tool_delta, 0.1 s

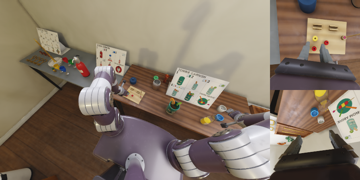R 668 604 166, 59 75 31, -47 1 88, 93. L -87 783 468, 29 87 39, 81 0 -59, 36. Base. Camera 857, 0 84 54, 100 0 0

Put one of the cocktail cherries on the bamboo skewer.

R500500500500500500500 L494502512 B500500500
